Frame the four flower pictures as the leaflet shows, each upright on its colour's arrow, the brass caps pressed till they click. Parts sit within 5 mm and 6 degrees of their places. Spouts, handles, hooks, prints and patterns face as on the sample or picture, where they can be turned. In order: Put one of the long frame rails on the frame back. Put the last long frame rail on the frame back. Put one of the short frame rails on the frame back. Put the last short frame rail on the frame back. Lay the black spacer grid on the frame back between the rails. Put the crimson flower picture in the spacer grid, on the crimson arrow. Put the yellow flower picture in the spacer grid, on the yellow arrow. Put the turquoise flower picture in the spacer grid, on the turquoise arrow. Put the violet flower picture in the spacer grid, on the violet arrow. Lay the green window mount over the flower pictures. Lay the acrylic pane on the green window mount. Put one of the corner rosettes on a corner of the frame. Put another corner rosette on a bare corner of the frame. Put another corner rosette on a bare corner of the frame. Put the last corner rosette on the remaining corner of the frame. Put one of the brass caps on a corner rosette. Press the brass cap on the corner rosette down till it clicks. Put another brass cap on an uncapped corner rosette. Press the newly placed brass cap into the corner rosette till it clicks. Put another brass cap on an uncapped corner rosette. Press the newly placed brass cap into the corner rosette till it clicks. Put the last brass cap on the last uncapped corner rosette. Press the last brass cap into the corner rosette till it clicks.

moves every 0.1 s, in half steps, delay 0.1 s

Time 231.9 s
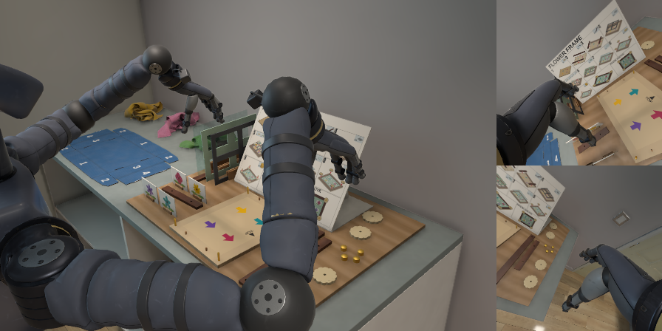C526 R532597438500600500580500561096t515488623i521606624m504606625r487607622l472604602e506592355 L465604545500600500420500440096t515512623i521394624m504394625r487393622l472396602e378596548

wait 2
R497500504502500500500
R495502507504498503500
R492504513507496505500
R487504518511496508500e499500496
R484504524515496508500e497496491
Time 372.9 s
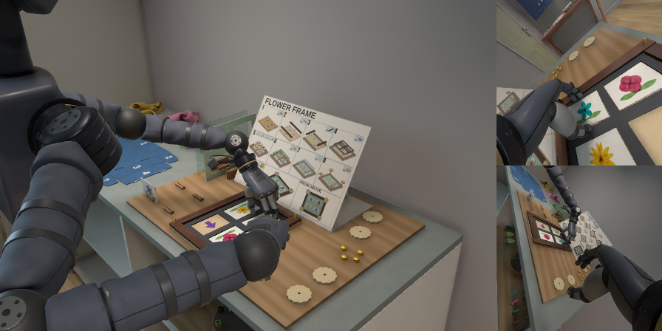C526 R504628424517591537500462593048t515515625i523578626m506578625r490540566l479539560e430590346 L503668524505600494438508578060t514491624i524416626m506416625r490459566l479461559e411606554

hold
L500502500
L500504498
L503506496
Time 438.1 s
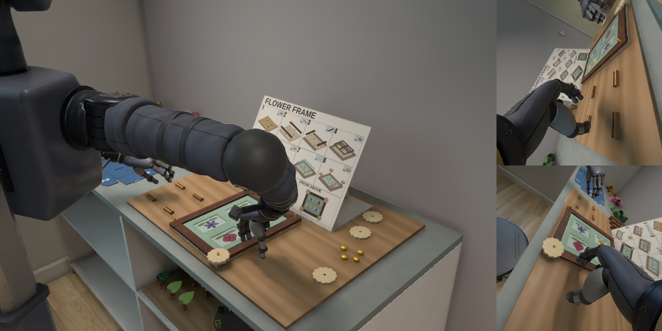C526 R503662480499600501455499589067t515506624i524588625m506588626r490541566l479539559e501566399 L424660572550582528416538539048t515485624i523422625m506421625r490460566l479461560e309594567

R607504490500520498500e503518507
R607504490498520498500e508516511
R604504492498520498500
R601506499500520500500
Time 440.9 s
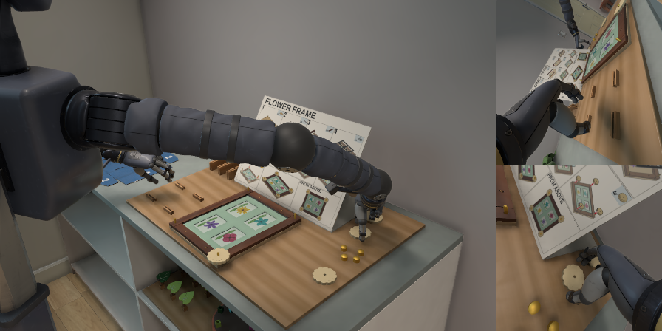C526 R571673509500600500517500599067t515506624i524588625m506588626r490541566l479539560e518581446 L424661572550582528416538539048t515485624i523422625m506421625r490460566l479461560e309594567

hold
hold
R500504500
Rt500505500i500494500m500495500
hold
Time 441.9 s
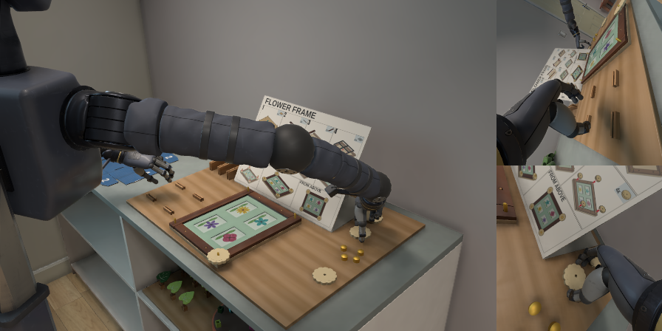C526 R571673510500600501517499599057t515510624i524581625m506584625r490541566l479539560e518581446 L424660572550582528416538539048t515485624i523422625m506421625r490460566l479461560e309594567

Rm500495500
Rm500495500
Rm500495500
Rm500495500
Rm500495500
Rm500494500
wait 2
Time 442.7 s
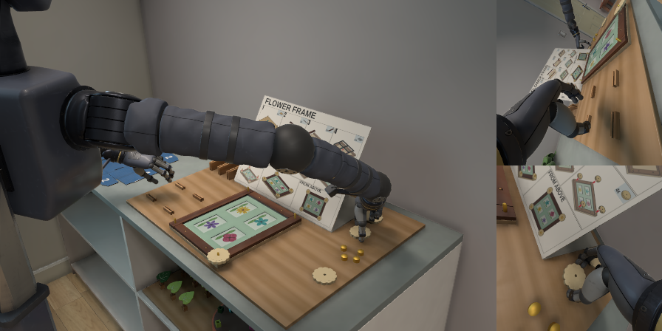C526 R571673510500600501517499599056t515510624i524581625m507581626r490541566l479539560e518581446 L424660572550582528416538539048t515485624i523422625m506421625r490460566l479461560e309594567

Rm500494499
hold
Rm500498500
Rt500505500i500498500
Rt500510500i499496500m500497500r500500498l501501498
Rt500513499i499494500m500495499r500500497
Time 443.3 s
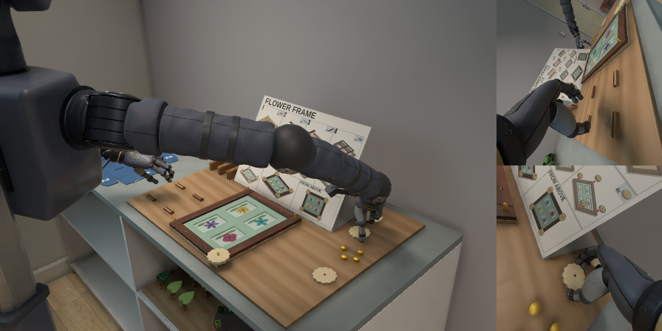C526 R571673510500600500517500599052t515512625i524580625m507579625r490541565l479539558e518581446 L424660572550582528416538539048t515485624i523422625m506421625r490460566l479461560e309594567

Rt500511499r500500497l501500497
R500500500t500512498i500493499m499493498r500500497l500500497
R500492500t500512499r500500497
R495480493m500493499r500500497l500500498e500490476
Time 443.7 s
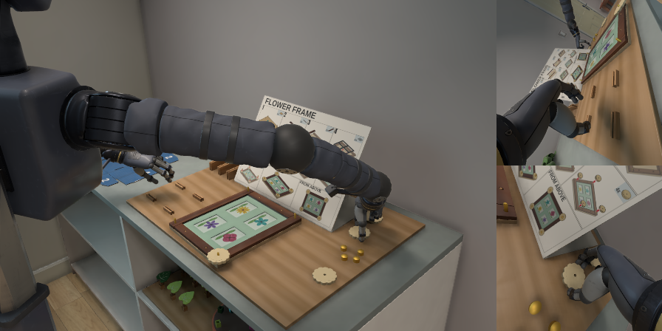C526 R571672510500600500516500599051t515512624i524579625m506577625r490541561l479539555e518581446 L424661572550582528416538539048t515485624i523422625m506421625r490460566l479461560e309594567

R484466483r500500497l501501498e499478453
R467458467
R446456453500498500500t501513499r500501497l500501498
R433460459500496500500
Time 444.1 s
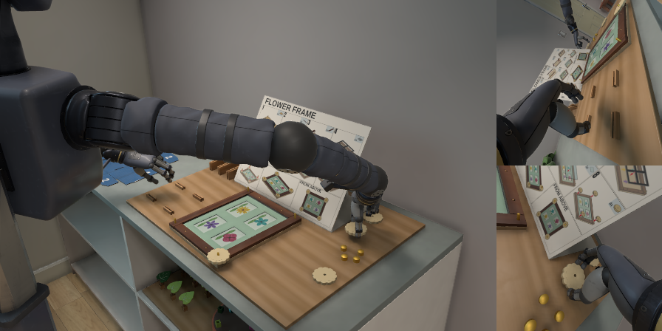C526 R564665503500600500516500599051t515512624i524579625m506577625r490541558l479541553e517574432 L424661572550582528416538539048t515485624i523422625m506421625r490460566l479461560e309594567

R427466487500490502500
R427472525500484502500r499501499l500501499
R428478558500480502500
R430482576500478502500
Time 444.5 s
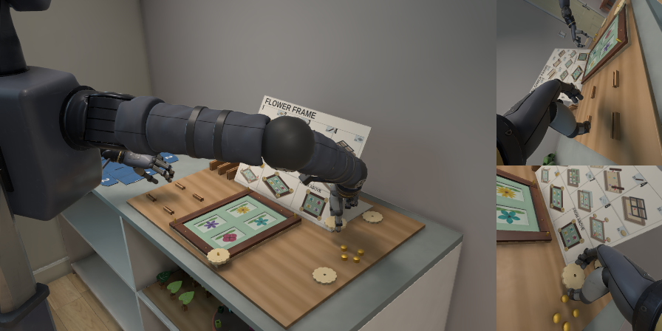C526 R549659507500600500506500600051t515512624i524579625m506577625r490542557l478542551e515569425 L424660572550582528416538539048t515485624i523422625m506421625r490460566l479461560e309594567

R429484582500476502500
R435484577500476500500
R445486570500476500500
R462490553502480500500
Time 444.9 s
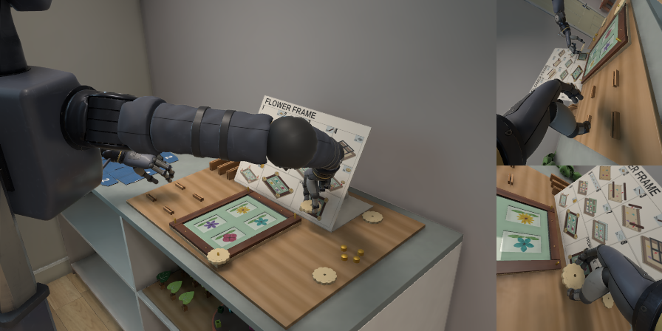C526 R536655523500600499489500599051t515512624i524579625m506577625r490542556l478542551e517572433 L424660572550582528416538539048t515485624i523422625m506421625r490460566l479461560e309594567

R484496526
hold
hold
hold
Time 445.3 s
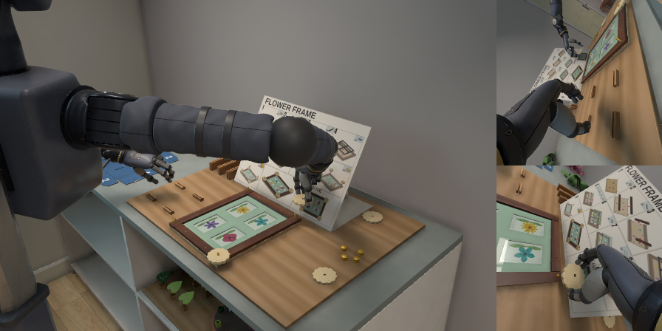C526 R534655526500600500484500599051t515512624i524579625m506577625r490542556l478542551e517573435 L424660572550582528416538539048t515485624i523422625m506421625r490460566l479461560e309594567

hold
R494508499500498500500
R486516498500496500500
R477528494500492498500
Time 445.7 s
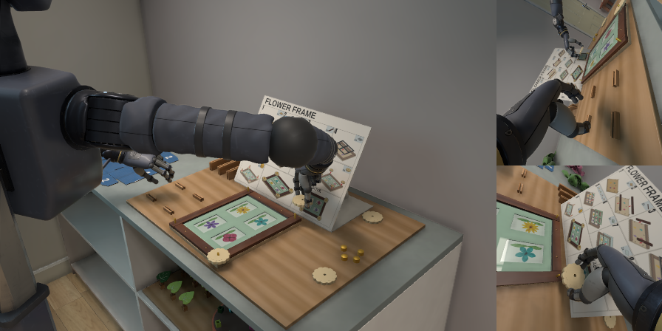C526 R532657526500600500483500599051t515512624i524579625m506577625r490542556l478542551e517573435 L424661572550582528416538539048t515485624i523422625m506421625r490460566l479461560e309594567

R471536493500490498500
R477536494500492498500
R488526498500496498500e502500510
R496518499500498500500
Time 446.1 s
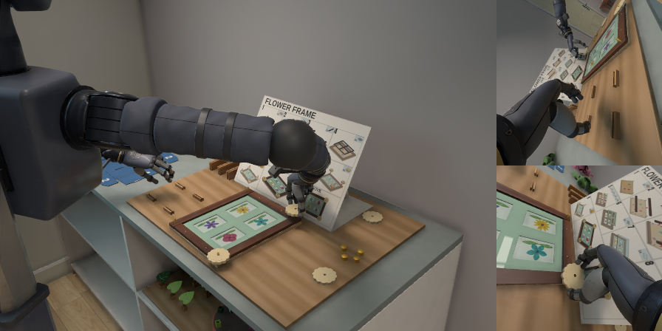C526 R528664525501600500477500597051t515512624i524579625m506577625r490542556l478542551e517575437 L424660572550582528416538539048t515485624i523422625m506421625r490460566l479461560e309594567

R500512502t502513499r500501499
R500510500
R500506500
R500502500
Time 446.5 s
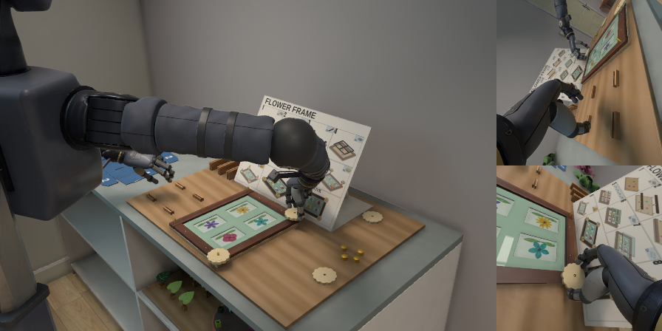C526 R528666525501600500477500597051t516512624i524579625m506577625r490543556l478542551e518575438 L424660572550582528416538539048t515485624i523422625m506421625r490460566l479461560e309594567

hold
hold
R500504500
R500510500
R500512500
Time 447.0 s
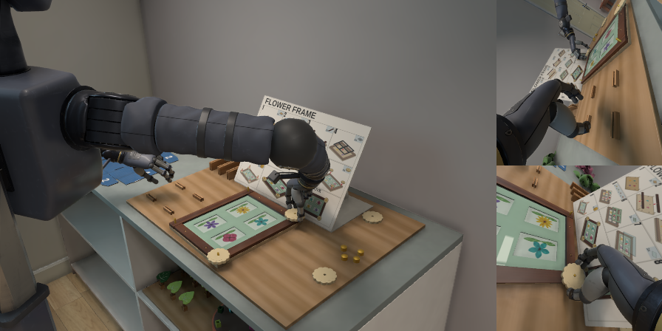C526 R528667525501600501477500597051t516512624i524579625m506577625r490543556l478542551e518576438 L424660572550582528416538539048t515485624i523422625m506421625r490460566l479461560e309594567

R500512500t500510499i499495500m500496499
Rt500503500i500498500m500499500
Rt500499500i500501500m500501500
Rt500498500i500502500m500502500
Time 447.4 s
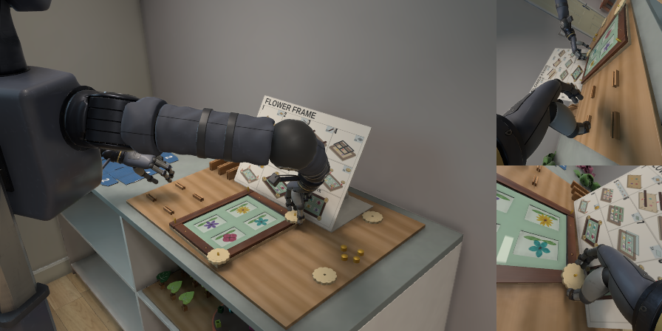C526 R528668525501600501477499597054t516510624i524580625m506578625r490543556l478542551e518576439 L424660572550582528416538539048t515485624i523422625m506421625r490460566l479461560e309594567

Rt500497500i500504500m500503500
Rt500496500i500505500m500504500
Rt500495500i500509500m500509500r500500503l501498502
Rt499498500i500509500m500507500r500499504l501497503
Ri500508500r500498507l500498506
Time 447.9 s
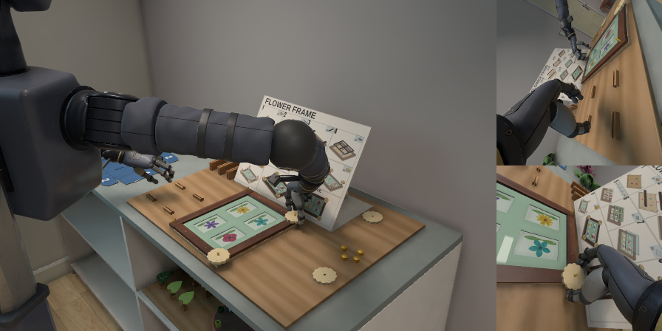C526 R528668525501600501477499597065t516505624i524585625m506585625r490542558l479540552e518576439 L424660572550582528416538539048t515485624i523422625m506421625r490460566l479461560e309594567

Ri499505500r500499504
R500500500r500501503l500500503
R500492500r500500502l501500502
R501480496498498500500i500501500r500500502
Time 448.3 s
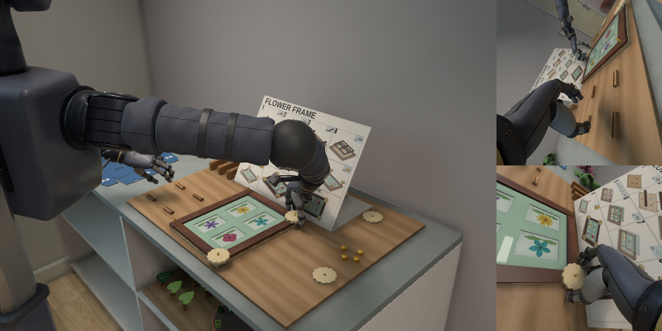C526 R528668525501600501477500597069t515506624i523591625m506587625r490542563l478539558e518576439 L424660572550582528416538539048t515485624i523422625m506421625r490460566l479461560e309594567

R505466483498494500500i500497500l500500501
R508462463500488500500r500499501l500500501
R515474431500480500500i500497500
R521492406500472500500r500499501
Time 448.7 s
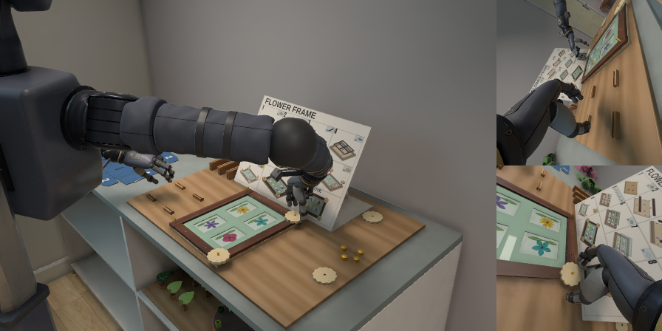C526 R529662520501600500471500596067t515506624i523589625m506587625r490541565l478539559e517572432 L424661572550582528416538539048t515485624i523422625m506421625r490460566l479461560e309594567

R524506394500470500500
R524510394500470502500
R522512394500470502500
R522514394498470500500
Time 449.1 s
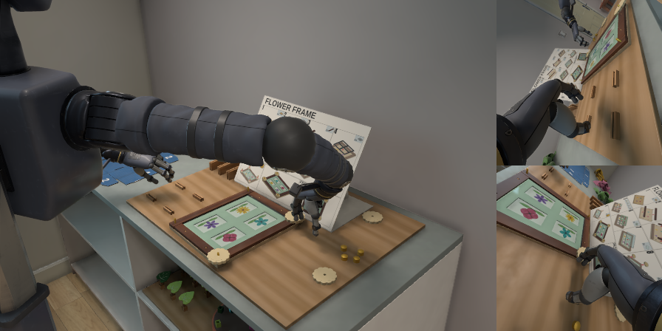C526 R535663495500600500449500586067t515506624i523588625m506587625r490540566l478539560e514568423 L424660572550582528416538539048t515485624i523422625m506421625r490460566l479461560e309594567

R522514396498470500500
R522514396500470500500
R521514402500474500500
R515514413498480500500
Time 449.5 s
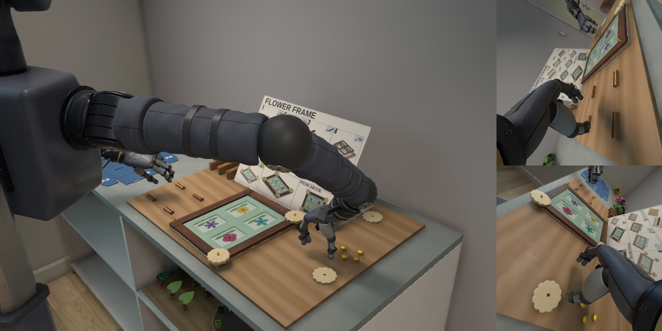C526 R539665475501600501433500575067t515506624i523588625m506587625r490540566l478539560e513566419 L424660572550582528416538539048t515485624i523422625m506421625r490460566l479461560e309594567

R508508449498488500500
R503502482
hold
hold
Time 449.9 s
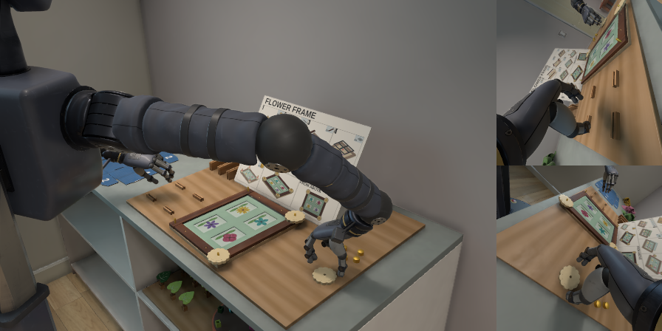C526 R540667466501600500428500570067t515506624i523588625m506587625r490540566l478539560e513566419 L424660572550582528416538539048t515485624i523422625m506421625r490460566l479461560e309594567

R498514502
R495528503500500502500
R496530501
R500524502
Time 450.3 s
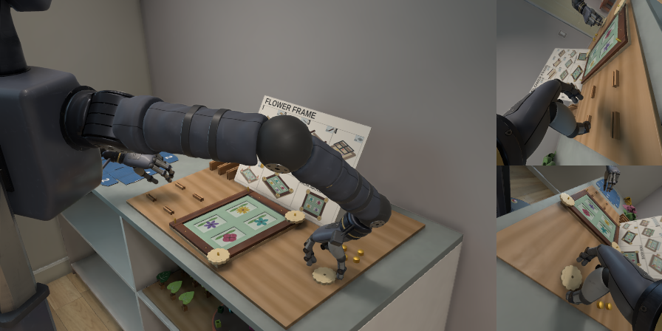C526 R539670466500600500428500570067t515506624i523588625m506587625r490540566l478539560e514568421 L424660572550582528416538539048t515485624i523422625m506421625r490460566l479461560e309594567

R500516500
R500510500
hold
hold
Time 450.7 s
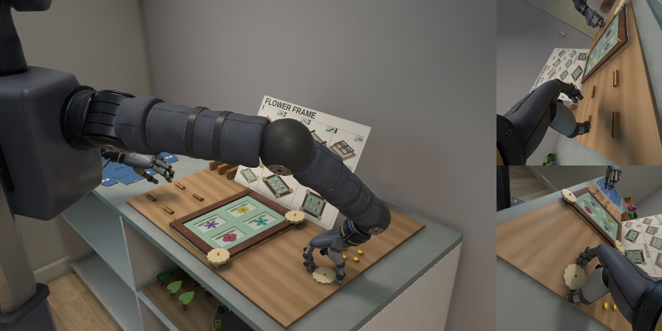C526 R539673467500600500428500570067t515506624i523588625m506588625r490540566l478539560e514570423 L424660572550582528416538539048t515485624i523422625m506421625r490460566l479461560e309594567

hold
Rt500505500i501495500m500495500
hold
R500504498i500495500
Rt500505500i500495500m500495500
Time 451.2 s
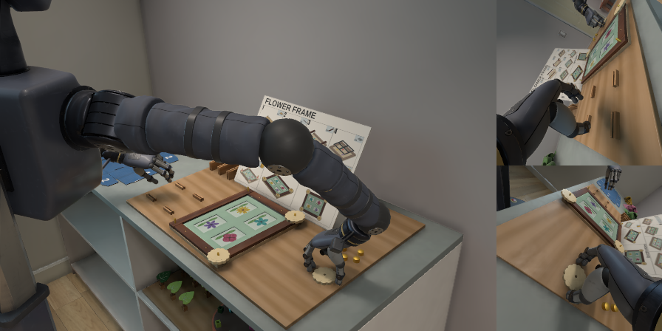C526 R539673467500600500428500570062t515508624i524583625m506586625r490540566l478539560e514570423 L424660572550582528416538539048t515485624i523422625m506421625r490460566l479461560e309594567

R500504498i500495500
Rt500505500i500495500m500499500
Rt500505500i500495500
Rt500503500i500499500m500499500
Rt501507500i499497500m500496500r500500499l501501499
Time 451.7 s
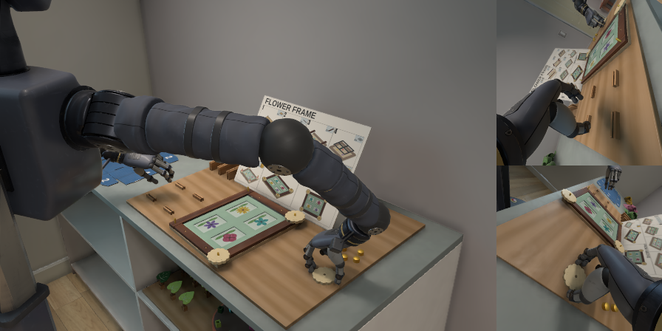C526 R539673466500600500428500570058t515509624i524580625m506586625r490540566l479539560e514570423 L424660572550582528416538539048t515485624i523422625m506421625r490460566l479461560e309594567

Rt501511500i499495500m500494500r500500497l501500497
R500500500t501512499i499494499l501500497
R500494500t501512499i499492499m500495499r500500497
R493484505t501511499i500490499m500496499r500500497l501500497
R482472511
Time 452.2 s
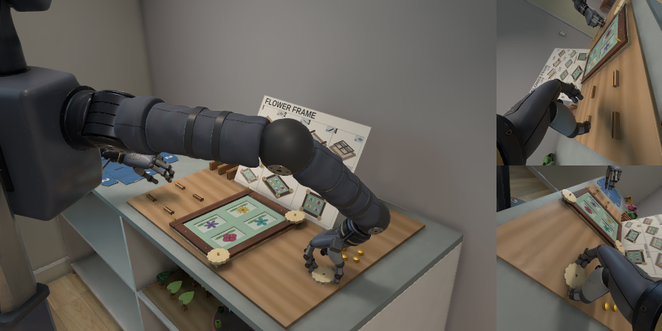C526 R539672466500600500428500570053t515512624i524580625m506581625r490540562l479539556e514569422 L424661572550582528416538539048t515485624i523422625m506421625r490460566l479461560e309594567

R458472526r500500497l500500498
R432478544500502500500m500497500r500501497l500500498
R416484556500504500500
R414486560500504500500
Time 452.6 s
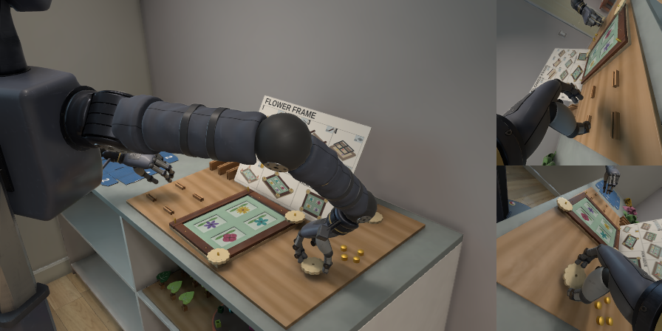C526 R527667475500600499429500571052t515512624i525579625m506580625r490540558l479539553e512564417 L424660572550582528416538539048t515485624i523422625m506421625r490460566l479461560e309594567

R412486559500504500500t501512499r500501498l500501499
R410486561
R410486559502504502500
R410486559r499501499l500501499
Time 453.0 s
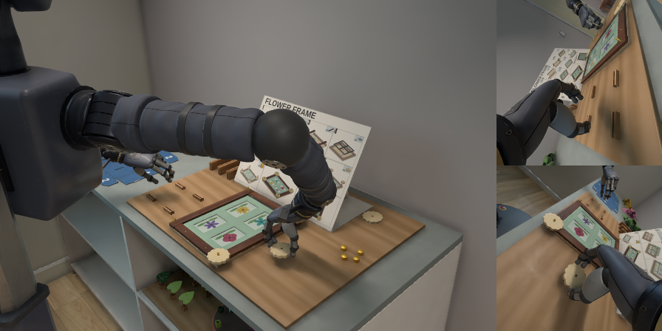C526 R510665486500600499431501572052t515512624i525579625m506580625r490541557l479540552e512563417 L424660572550582528416538539048t515485624i523422625m506421625r490460566l479461560e309594567

R412486559500504500500
R412488561500504500500
R412488559
R414486558500504502500
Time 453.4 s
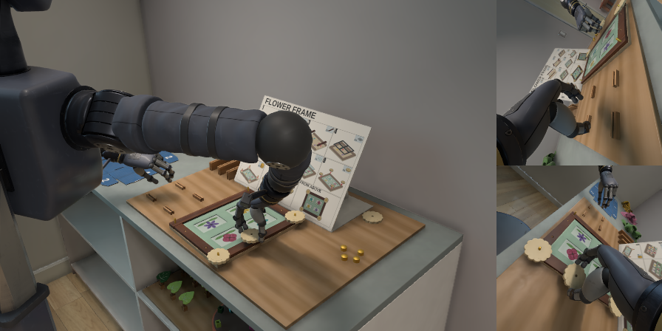C526 R491662499500600499432500574052t515512624i525579625m506580625r490542556l478541551e514567422 L424660572550582528416538539048t515485624i523422625m506421625r490460566l479461560e309594567

R415486556
R417488554500504500500
R421488553e514530555
R423488553500504500500e513528563
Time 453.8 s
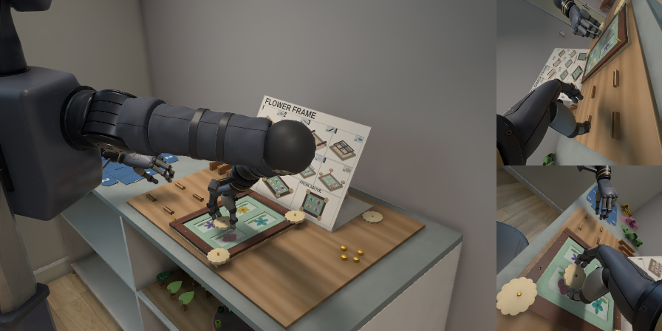C526 R471659512500600499434500575052t515512624i525579625m506580625r490542556l478541551e516574431 L424660572550582528416538539048t515485624i523422625m506421625r490460566l479461560e309594567

R425488551500504500500e508534564
R426490549500504500500
R428490548
R430490546500504500500
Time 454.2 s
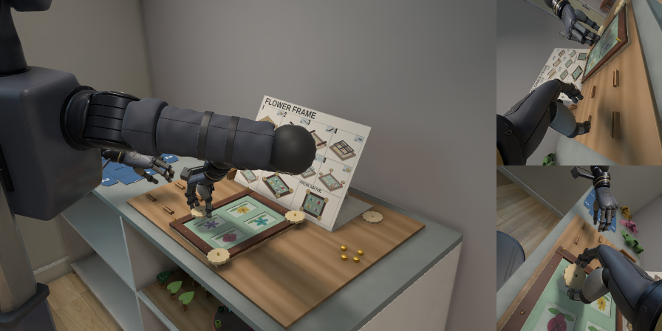C526 R457657522500600499436501577052t515512624i525579625m506580625r490542556l478541551e517582446 L424660572550582528416538539048t515485624i523422625m506421625r490460566l479461560e309595567

R442492538
R460492526
R479496515t502512499i498490499r500501500l500501500
R493498505
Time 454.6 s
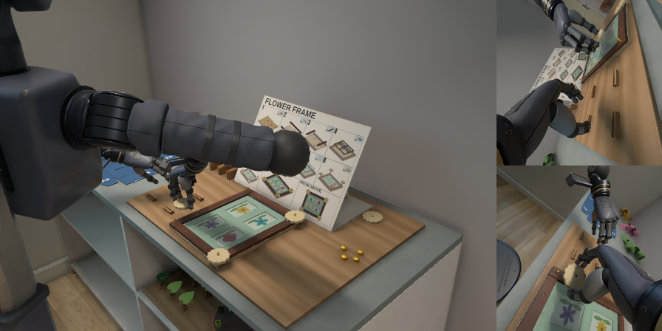C526 R447655529500600499437501578052t515512624i525579625m506580625r490542556l478541551e516588456 L424661572550582528416538539048t515485624i523422625m506421625r490460566l479461560e309594567

hold
hold
hold
R497504495502500500500
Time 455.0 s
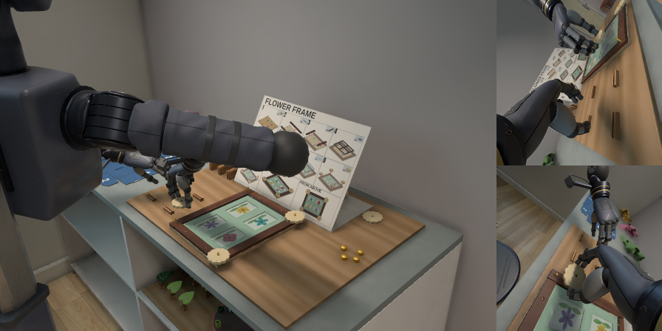C526 R446655530500600499437501578052t515512625i524579625m506580625r490543556l478542551e516588456 L424660572550582528416538539048t515485624i523422625m506421625r490460566l479461560e309594567

R491510491
R484520483502500502500
R479526479
R479528479502498500500
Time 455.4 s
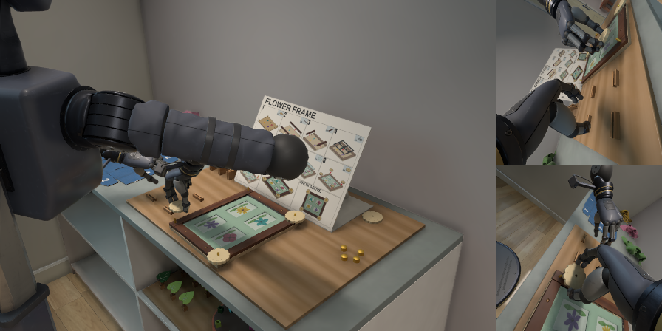C526 R443659527499600501437499578052t515512625i524579625m506580625r490543556l478542551e515591454 L424660572550582528416538539048t515485624i523422625m506421625r490460566l479461560e309594567

R483528481
R490522488502500500500
R495518495
R500512500
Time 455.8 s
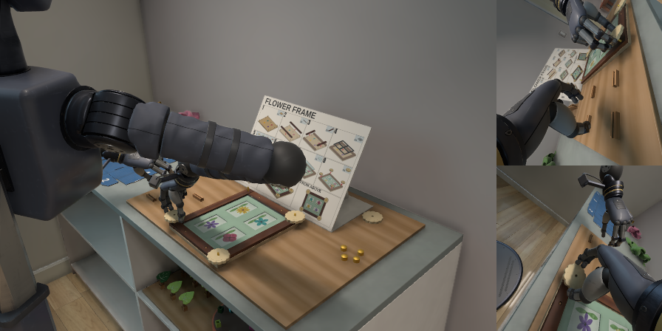C526 R441664524499600502437498577052t515512625i524579625m506580625r490543556l478542551e514594453 L424660572550582528416538539048t515485624i523422625m506421625r490460566l479461560e309594567

R500510500
R500508500
hold
R500502500
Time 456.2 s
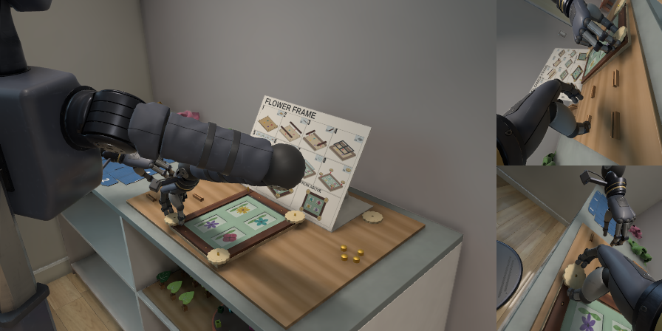C526 R441666524499600502437498577052t515512625i524579625m506580625r490543556l478542551e514594454 L424660572550582528416538539048t515485624i523422625m506421625r490460566l479461560e309594567

hold
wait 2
R500504500
R500510500
R500512500
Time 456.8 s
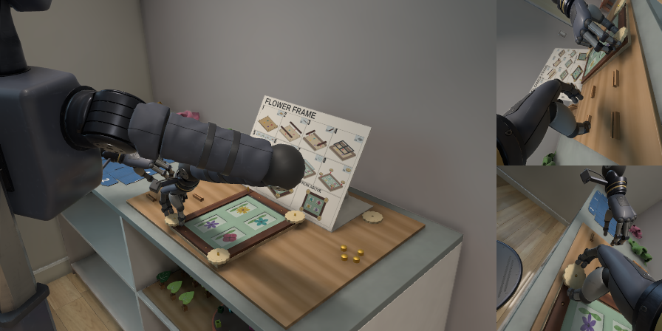C526 R441667524499600502437498577052t515512625i524579625m506580625r490543556l478542551e514595454 L424660572550582528416538539048t515485624i523422625m506421625r490460566l479461560e309594567

R500512498t500509499i499493499m500499500
Rt500503500i500498500
Rt500499500i500501500m500501500
Rt501498500i500502500m500502500
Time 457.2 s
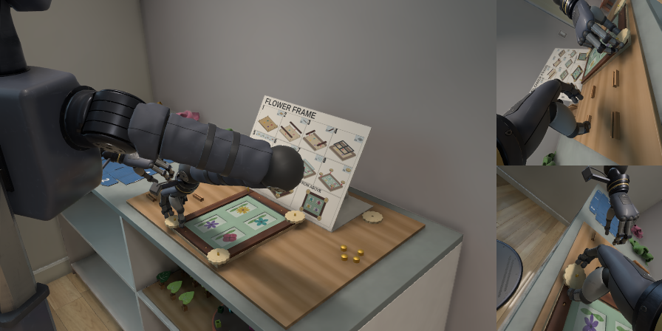C526 R441668524499600502436498577054t515511624i524580626m506581625r490543556l478542551e514596454 L424660572550582528416538539048t515485624i523422625m506421625r490460566l479461560e309594567

R502504500t501496500i500503500m500503500
Rt501495500i500504500m500504500
Rt500494500i500506500m500505500r500499502l501498502
Rt500494500r500498506l500499503
